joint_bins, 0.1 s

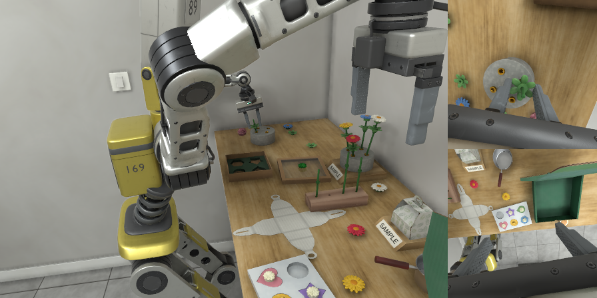R joints 1 141 6 69 139 -111 -9, 322 -462 1243, 0 0 -100, 0 -100 0, 110. L joints 108 87 -110 100 -85 78 -92, 402 456 892, 16 -11 -98, -96 23 -18, 37. Torso joints 348. Base. Camera 26 -832 1418, 16 89 -43, 97 -21 -9

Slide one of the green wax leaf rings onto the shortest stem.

128 128 128 128 128 128 128 255 128 128 128 128 128 128 128 114 128 128 128 128
